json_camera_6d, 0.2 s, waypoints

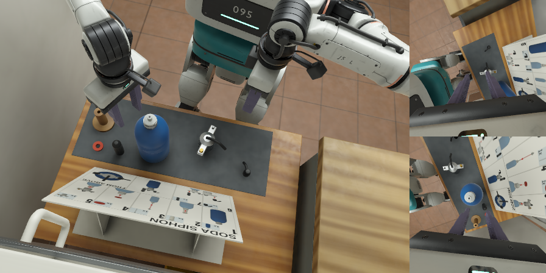R -183 -56 749, -9 38 92, -64 69 -35, 48. L 116 -92 760, -10 38 92, -42 82 -38, 48. Base. Camera 931, 10 -38 -92
{"right": {"position": [-0.183, -0.056, 0.749], "rotation": [0.766, 0.618, -0.176, -0.636, 0.690, -0.345], "gripper": 0.048}, "left": {"position": [0.116, -0.092, 0.760], "rotation": [0.902, 0.425, -0.079, -0.421, 0.824, -0.380], "gripper": 0.048}, "base": [0.000, 0.000, 0.000]}

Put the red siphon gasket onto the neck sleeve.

{"right": {"position": [-0.235, -0.050, 0.763], "rotation": [0.723, 0.663, -0.194, -0.684, 0.648, -0.336], "gripper": 0.048}, "left": {"position": [0.116, -0.092, 0.759], "rotation": [0.902, 0.425, -0.079, -0.421, 0.824, -0.379], "gripper": 0.048}, "base": [0.000, 0.000, 0.000]}
